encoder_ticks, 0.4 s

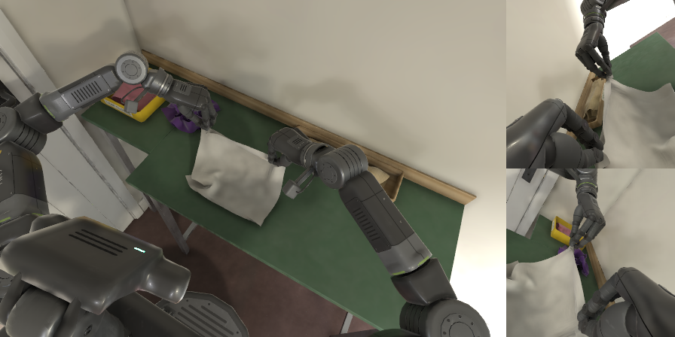R joints 107 40 -83 99 105 -46 -10, 540 -20 160, 12 29 -95, 37 87 31, 0, tips 15 38 125, 23 45 124, 7 48 126, -10 43 56, -22 42 51. L joints 102 59 -77 94 124 -59 -39, 544 186 159, 12 -29 -95, -34 89 -31, 0, tips 16 -39 125, 23 -47 124, 9 -52 127, -10 -43 56, -22 -42 51. Torso joints 175. Base. Camera 146 -154 775, 47 23 -85, 49 -87 4
3265,2506,1101,3174,3246,1530,1934,0,15,38,125,23,45,124,7,48,126,-10,43,56,-22,42,51,3212,2715,1169,3114,3457,1382,1609,0,16,-39,125,23,-47,124,9,-52,127,-10,-43,56,-22,-42,51,175,0,0,2048

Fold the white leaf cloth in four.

3227,2450,1107,3055,3270,1496,1833,1,17,53,119,22,40,122,5,40,121,-10,44,56,-21,41,51,3197,2644,1145,2998,3460,1360,1538,1,17,-60,117,21,-42,122,5,-39,120,-11,-43,56,-21,-41,51,176,0,0,2048
